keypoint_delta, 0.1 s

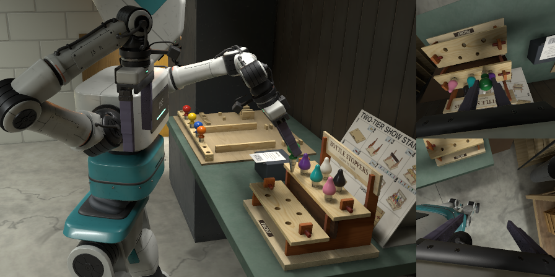R -153 414 1046, 0 100 0, -17 0 -99, 128. L 260 548 1297, 51 86 5, -15 2 99, 36. Base. Camera 786, 1 37 93, 100 -2 0

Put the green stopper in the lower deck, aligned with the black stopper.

R500500500500500500500500500 L506521456505499484495501502
